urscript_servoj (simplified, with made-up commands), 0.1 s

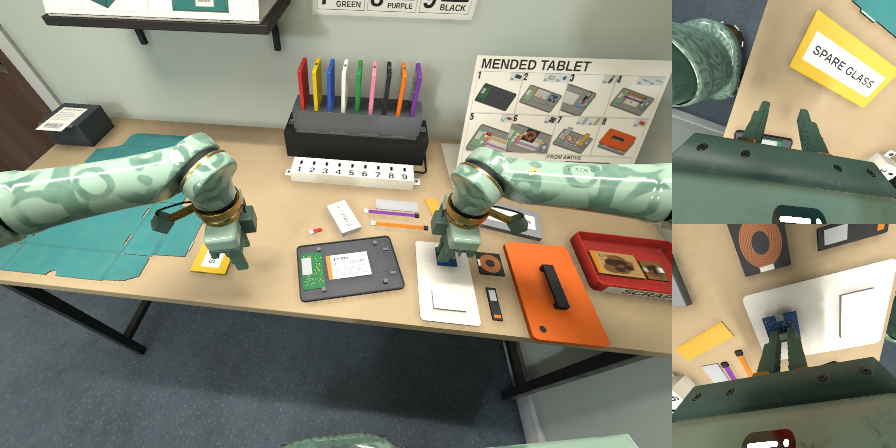R joints 85 50 -100 104 -129 87 132, 463 -252 28, 1 -1 -100, -98 19 -1, 11. L joints 84 37 -91 104 -134 100 131, 465 149 71, 1 -1 -100, 100 6 1, 40. Torso joints 306. Base. Head -4 52. Camera 154 -6 535, 62 -5 -78, -7 -100 0
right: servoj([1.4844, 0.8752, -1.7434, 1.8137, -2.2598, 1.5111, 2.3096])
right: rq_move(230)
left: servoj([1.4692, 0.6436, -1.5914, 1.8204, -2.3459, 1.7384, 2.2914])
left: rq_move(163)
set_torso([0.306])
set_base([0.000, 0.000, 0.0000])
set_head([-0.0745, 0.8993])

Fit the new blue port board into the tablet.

right: servoj([1.5061, 0.8816, -1.7386, 1.8316, -2.2513, 1.5375, 2.3040])
right: rq_move(255)
left: servoj([1.4696, 0.6442, -1.5912, 1.8216, -2.3461, 1.7387, 2.2919])
set_head([-0.0728, 0.8995])
